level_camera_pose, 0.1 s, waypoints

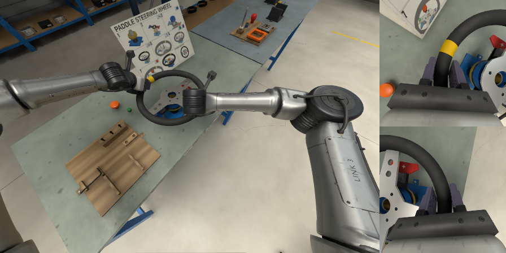R 54 441 344, 23 77 60, 93 -1 -36, 32. L -214 441 447, 23 77 60, 94 0 -35, 32. Base. Head 0 63. Camera 564, 0 89 45, 100 0 0
R514610336523577560593499464032 L446610362523577560594500465032 B500500500 E500500

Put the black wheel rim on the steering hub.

R514610336524577560593499464000 L446610362523577560593500464000
